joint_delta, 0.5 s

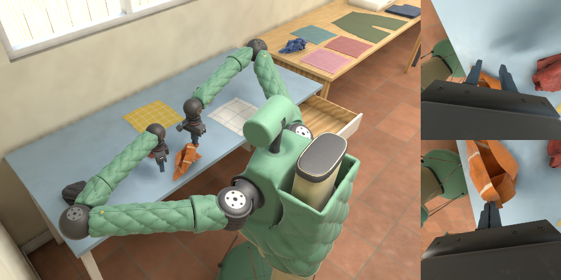R joints 118 35 -104 132 -71 78 0, 506 -35 913, -1 -1 -100, 100 4 -1, 1. L joints 100 53 -92 133 99 -90 -40, 550 165 872, 0 -1 -100, 86 -51 0, 39. Torso joints 461. Base. Camera -353 895 2031, 48 -58 -66, -78 -63 -1

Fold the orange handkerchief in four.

R500500500500500500500499 L511507496523511505723500 B500500500
